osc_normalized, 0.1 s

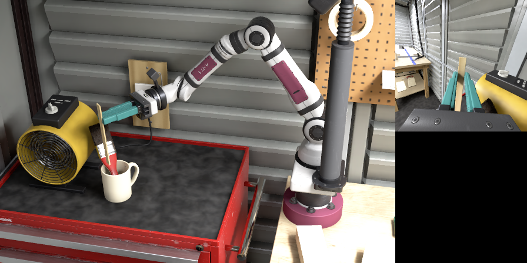R 547 161 261, 68 74 -5, 74 -68 1, 16. Camera -52 1548 1119, 21 -83 -52, -97 -23 -2

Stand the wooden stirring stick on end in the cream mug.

[0.004, 0.001, -0.097, 0.000, 0.000, 0.000, 0.77]
